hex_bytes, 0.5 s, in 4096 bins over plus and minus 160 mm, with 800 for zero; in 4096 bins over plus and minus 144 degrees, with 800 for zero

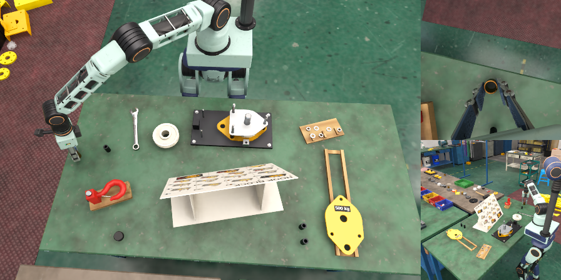R -579 1063 466, -19 98 -9, -42 1 91, 33. Base. Camera 1096, -2 90 44, 100 2 0

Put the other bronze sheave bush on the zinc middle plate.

817800792800800800D05800800800
